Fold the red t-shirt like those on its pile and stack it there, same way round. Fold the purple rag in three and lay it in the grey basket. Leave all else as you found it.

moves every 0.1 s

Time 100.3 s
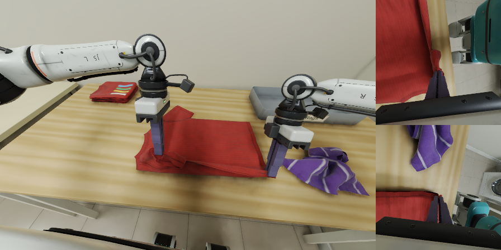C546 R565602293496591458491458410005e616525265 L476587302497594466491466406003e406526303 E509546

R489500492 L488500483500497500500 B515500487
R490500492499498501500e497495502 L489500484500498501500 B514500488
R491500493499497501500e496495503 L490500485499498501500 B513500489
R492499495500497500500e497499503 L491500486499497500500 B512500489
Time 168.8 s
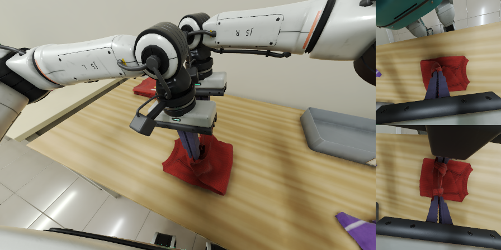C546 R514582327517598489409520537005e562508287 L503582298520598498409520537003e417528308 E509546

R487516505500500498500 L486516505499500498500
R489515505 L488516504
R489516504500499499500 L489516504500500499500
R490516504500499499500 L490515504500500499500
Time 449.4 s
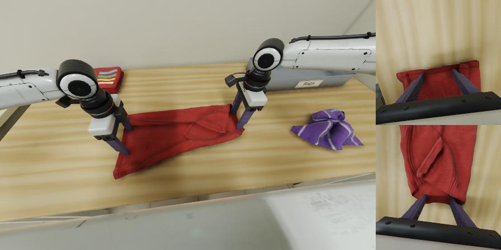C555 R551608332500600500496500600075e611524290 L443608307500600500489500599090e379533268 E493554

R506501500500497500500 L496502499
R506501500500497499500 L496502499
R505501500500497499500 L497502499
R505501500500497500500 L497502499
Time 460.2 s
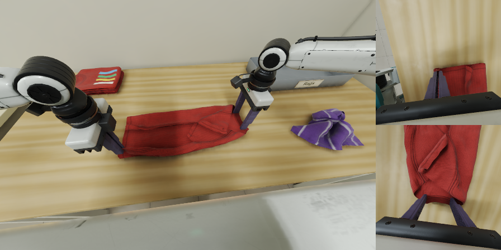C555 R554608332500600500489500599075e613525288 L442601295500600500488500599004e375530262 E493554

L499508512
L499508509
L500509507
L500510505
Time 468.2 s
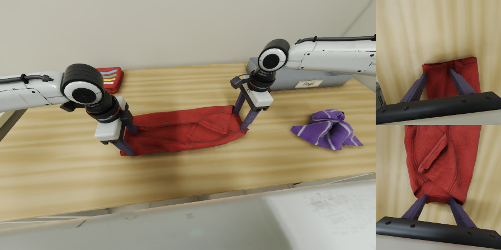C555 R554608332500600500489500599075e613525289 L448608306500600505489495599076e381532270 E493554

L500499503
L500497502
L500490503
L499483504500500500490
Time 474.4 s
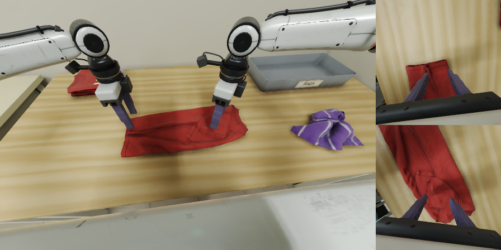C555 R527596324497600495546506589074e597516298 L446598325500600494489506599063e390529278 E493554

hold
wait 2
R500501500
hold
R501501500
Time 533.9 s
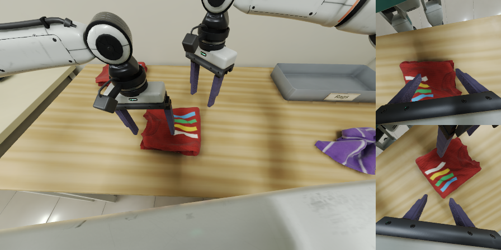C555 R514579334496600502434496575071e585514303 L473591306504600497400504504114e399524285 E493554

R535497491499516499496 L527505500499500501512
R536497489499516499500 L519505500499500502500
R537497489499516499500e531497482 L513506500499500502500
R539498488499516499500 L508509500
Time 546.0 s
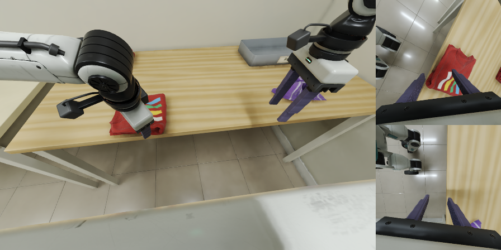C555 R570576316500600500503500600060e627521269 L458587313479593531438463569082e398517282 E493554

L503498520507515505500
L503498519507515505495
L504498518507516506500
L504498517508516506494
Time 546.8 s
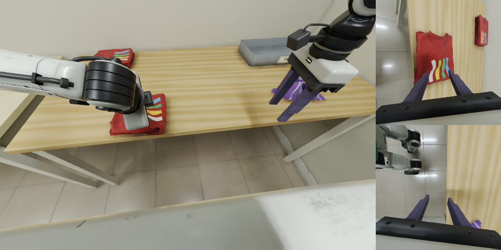C555 R570576316500600500503500600060e627521269 L461586328486580559483439578061e398515282 E493554

L505498511507515506500
L504499509506515505500
L503499506504509503500
hold
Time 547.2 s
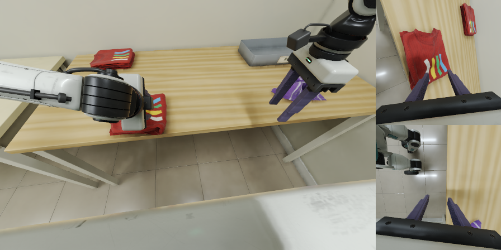C555 R570576316500600500503500600060e627522269 L463585331491574567500433574061e396515281 E493554

hold
hold
L500500503502504507500
L501500506503508514497
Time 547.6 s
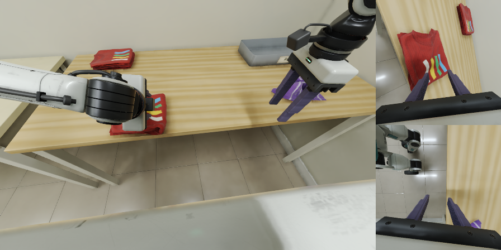C555 R570576316500600500503500600060e627522269 L463585332489572568508432573061e398515282 E493554

L502499508504508517500
L502499507504508517500
L501499507504508517500
L501500507504508517500
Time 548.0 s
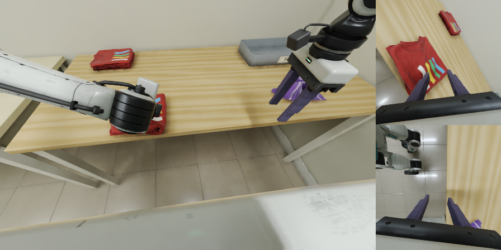C555 R570576316500600500503500600060e627521269 L464585335480564574534433566058e407512286 E493554

L502500507504508517500e523492508
L502500507504508517500e524492507
L503500507504508517500
L503501506504508517497
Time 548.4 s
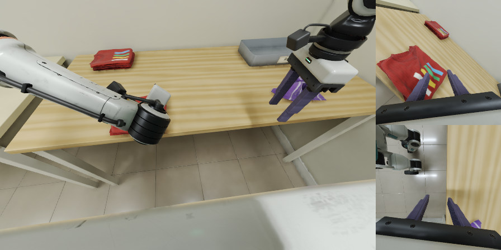C555 R570577316500600500503500600060e627521269 L465585338474553581559442556058e417510289 E493554

L502501506504508516500
L502501506504508516500
L503501505503508517496
L503501505503508517500
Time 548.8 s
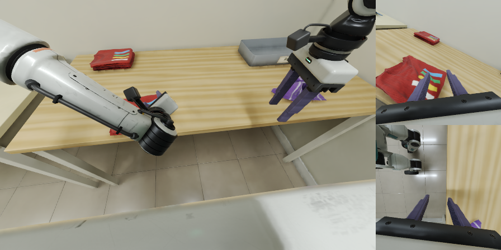C555 R570577316500600500503500600060e627521269 L466585341473543586576454546054e427509291 E493554

L503502505504509517500
L503502505504509517500
L504502504504508517500
L504503503504508516496
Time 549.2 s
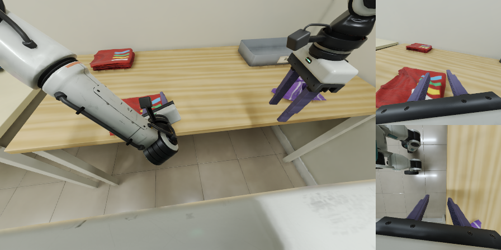C555 R570577316500600500503500600060e627521269 L467586343476529593592477531050e436510293 E493554

L504503503504508516500e523501501
L504503503504508517500e522502501
L504503503504508517500e511510503
L503504502503508517500e506513503
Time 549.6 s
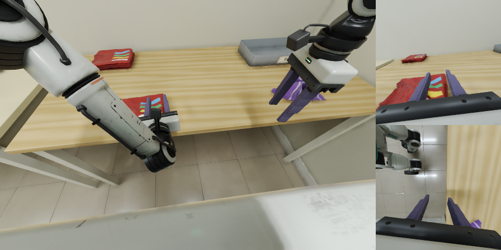C555 R570577316500600500503500600060e627521269 L469588344482517597598500519050e444512293 E493554

L504504502503508517500e501514504
L505503501504508515500e499515504
L502503500502505509500e499510502
hold
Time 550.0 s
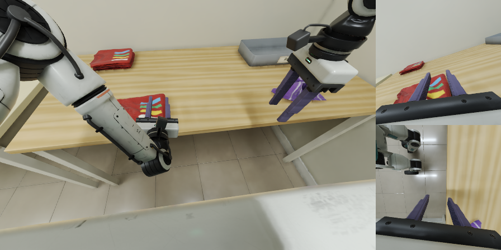C555 R570577316500600500503500600060e627522269 L471589345488510599598517510050e444517295 E493554

hold
L502504503502500499496e499511502
L503509506504499498493e497522504
L503512506504499498500e496526504
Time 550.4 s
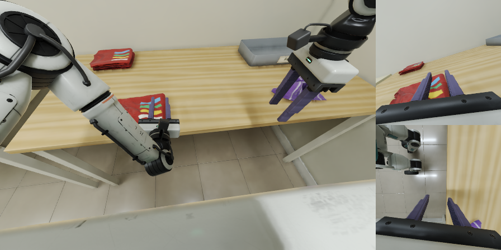C555 R570576316500600500503500600060e627521269 L471591346487507599598515511043e444522296 E493554

L503510504504500498500e496524503
L503509503504500497500e496521502
L502509502503500497500e495519502
L501509501e495514501
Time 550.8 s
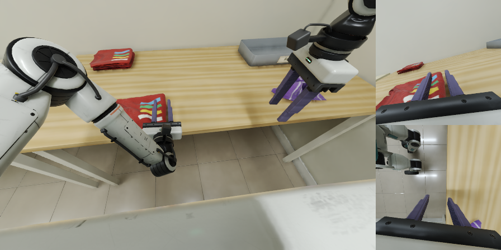C555 R570577316500600500503500600060e627522269 L473596347487502599599511512043e441533297 E493554

L499508500501500500497e498511501
L500509500e498510500
L500507501e497508500
L500507500e496508500
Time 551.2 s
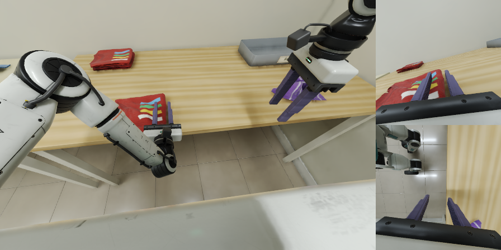C555 R570576316500600500503500600060e627522269 L472599348487502599599511512040e441536297 E493554

L500508499
L500507500
L500506500
L500506500e496509499
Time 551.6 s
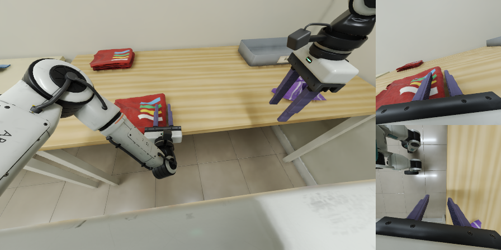C555 R570576316500600500503500600060e627522269 L472602347487502599599511512040e440539297 E493554

L500506500e491511499
L500505500e493510499
L500504500e495508499
hold
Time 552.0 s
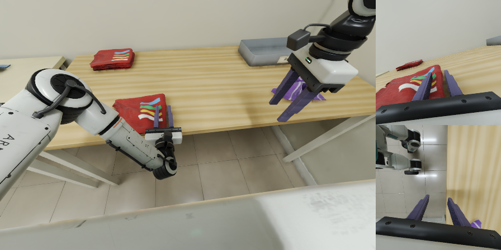C555 R570577316500600500503500600060e627522269 L472604347487502599599511512040e437543296 E493554

hold
hold
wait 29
L499501500500500501494
L498501500500500501489e493505499
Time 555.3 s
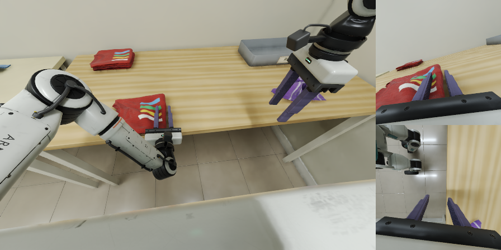C555 R570577316500600500503500600060e627522269 L472604347488502599598512512040e437544296 E493554

L497501500500500501500e490505499
L496501500500500502488e491504499
L498500500500501502500e493503499
L498500499500500502493e493504499
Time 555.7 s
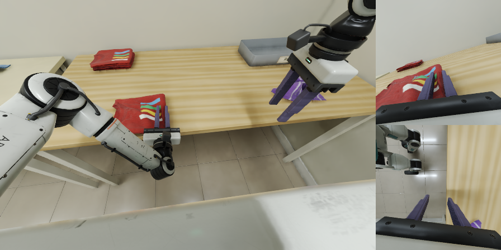C555 R570577316500600500503500600060e627521269 L471604347488502599598515512018e433545296 E493554

L497500499500500502500e493506498
L497501500500500503495e493503499
L497501500500500504500e494503499
L497500500500500504493e495503499
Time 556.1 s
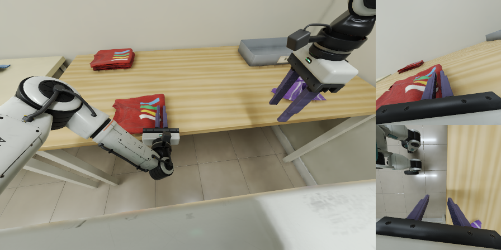C555 R570577316500600500503500600060e627522269 L470604347488502599598519512013e430547295 E493554

L497500500500500504493e493505498
L498501500500500503500e494506498
hold
hold
hold
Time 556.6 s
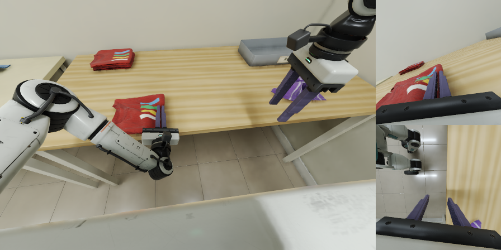C555 R570577316500600500503500600060e627522269 L469604347488502599597522512007e428548295 E493554

L498501500
hold
L499501500
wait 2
L499498500501500497500
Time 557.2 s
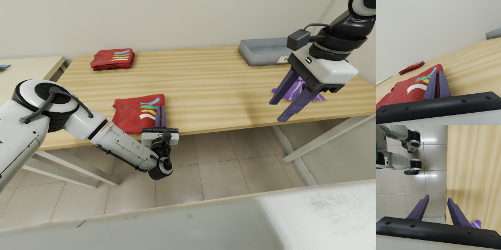C555 R570577316500600500503500600060e627522269 L469604347488502599597522512007e428548295 E493554

L498494500502500493500e490502498
L497492500502500492500e484505496
L497491499502500492500e485504496
L497489499502500492500e486503496
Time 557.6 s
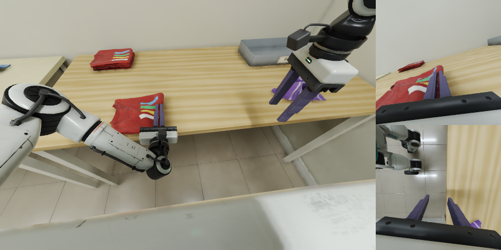C555 R570577316500600500503500600060e627522269 L468601347488502599599511512007e423549293 E493554

L496489500502500491500e485501496
L496489500502500490500e482504494
L495488499502500489500e480507492
L494488499502500488500e478509490
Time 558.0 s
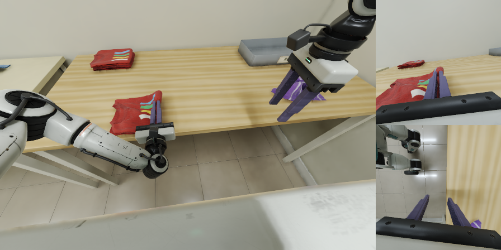C555 R570577316500600500503500600060e627522269 L466596347488501599599496512006e415551291 E493554

L493487499503500488500e477509489
L492486499503500488500e477510487
L491485499502500488500e476508486
L489484499502500488500e478506486
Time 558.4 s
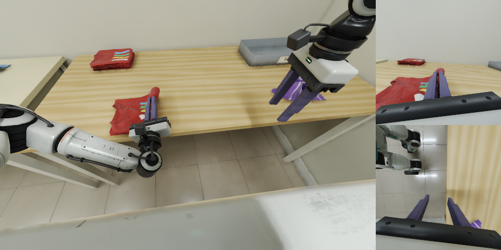C555 R570577316500600500503500600060e627522269 L463589346488501599597477512006e405555285 E493554

L489484499502500488500
L488483498503500488500
L489484498503500489500
L493490499501500493500
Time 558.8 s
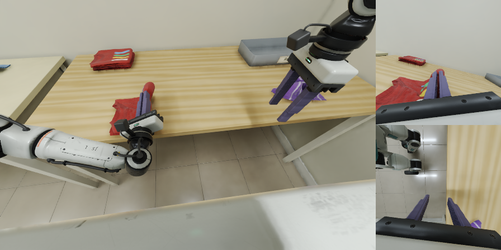C555 R570577316500600500503500600060e627522269 L458582345488500599591460511006e397554281 E493554

hold
hold
hold
hold
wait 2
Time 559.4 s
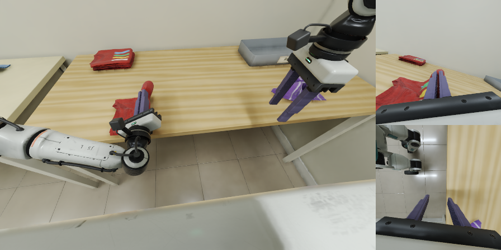C555 R570577316500600500503500600060e627521269 L457581345488500599590458511006e396554280 E493554

L499501500
hold
hold
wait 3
L494493500501500496500
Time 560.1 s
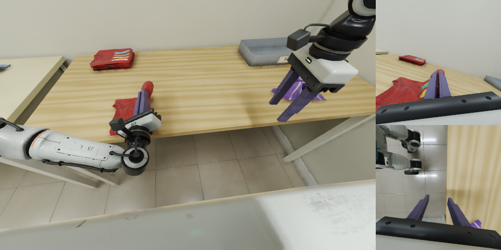C555 R570577316500600500503500600060e627521269 L457582345488500599590458511006e396554280 E493554

L488486499501500493500
L485483498501500492500
L485484499501500492500
L485484500501500493500
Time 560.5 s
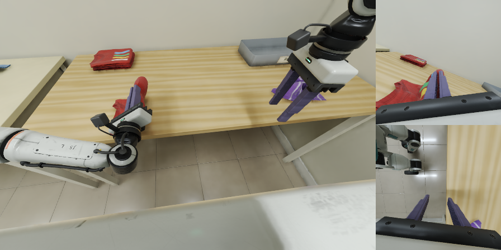C555 R570577316500600500503500600060e627522269 L451575345488500599585448511006e389550275 E493554

L485484499501500493500
L485484499501500492500
L485484500502500492500
L486484500502500492500e485489486
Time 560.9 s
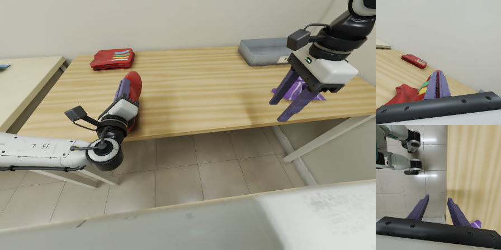C555 R570577316500600500503500600060e627522269 L444568345488500599578438510006e381547269 E493554

L487484500501500493500e487488487
L486484500501500495500
L486484500501500497500
L486484501500500498500
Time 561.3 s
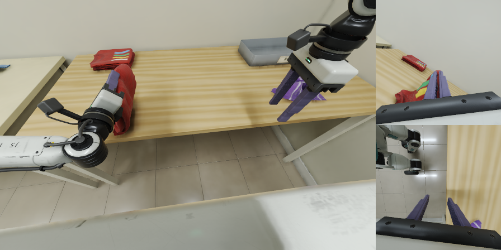C555 R570577316500600500503500600060e627522269 L438561345488499599573432509006e376542262 E493554

L486484501500500498500
L486484501501500497500
L486484502
L486484502500500498500
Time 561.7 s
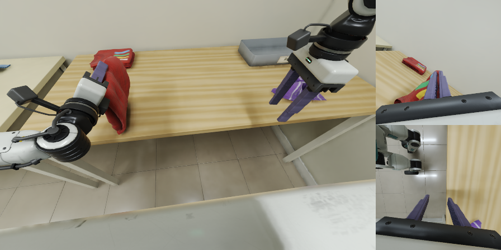C555 R570576316500600500503500600060e627521269 L432554345488499599571430508006e371538255 E493554

L487483502500500497500
L487483503
L487484503501500498500
L487484503501500497500
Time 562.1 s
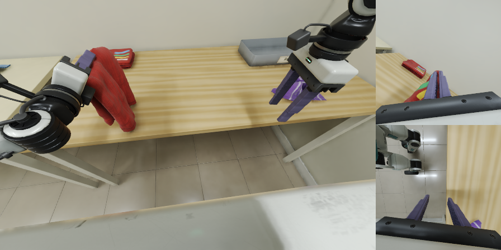C555 R570577316500600500503500600060e627522269 L426547347488500599568427508006e367535248 E493554

L488485503
L492490502500500499500
hold
hold
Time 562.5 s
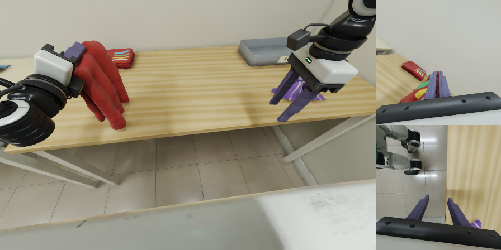C555 R570576316500600500503500600060e627522269 L423543348488500599566426508006e366534244 E493554

hold
hold
hold
hold
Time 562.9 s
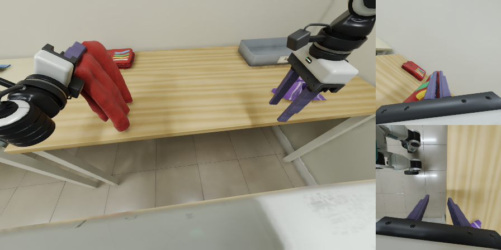C555 R570577316500600500503500600060e627522269 L423543347488500599567426508006e366534244 E493554

hold
hold
hold
hold
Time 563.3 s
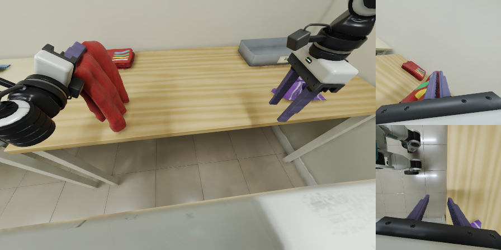C555 R570576316500600500503500600060e627522269 L423543347488500599567426508006e366534244 E493554

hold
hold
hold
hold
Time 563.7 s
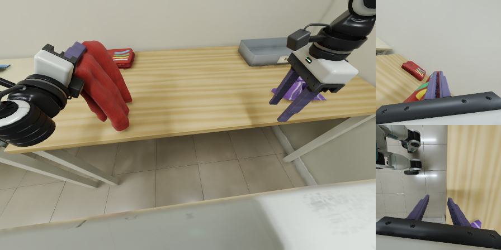C555 R570577316500600500503500600060e627522269 L423543347488500599567426508006e366534244 E493554

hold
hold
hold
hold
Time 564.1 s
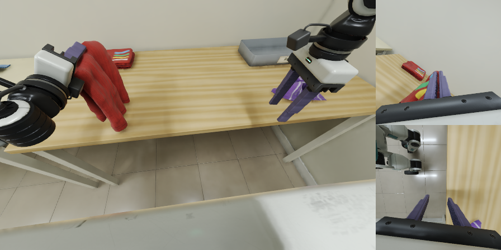C555 R570577316500600500503500600060e627522269 L423543347488500599567426508006e366534244 E493554

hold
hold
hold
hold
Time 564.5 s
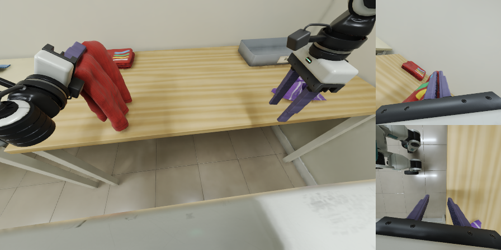C555 R570577316500600500503500600060e627522269 L423543347488500599567426508006e366534244 E493554

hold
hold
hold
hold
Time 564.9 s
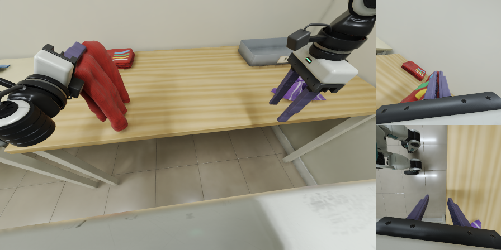C555 R570577316500600500503500600060e627522269 L423543347488500599567426508006e366534244 E493554

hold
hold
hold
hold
